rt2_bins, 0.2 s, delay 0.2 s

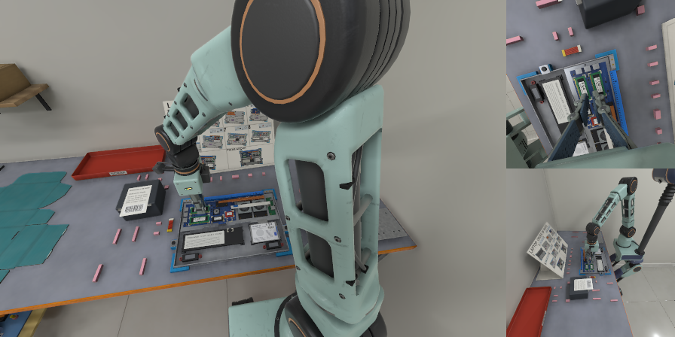R 381 241 868, 3 1 -100, 100 1 3, 11. Base. Camera 1 123 1383, 71 -10 -69, -14 -99 0

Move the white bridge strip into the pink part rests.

0 132 97 126 128 131 126 234 128 128 128
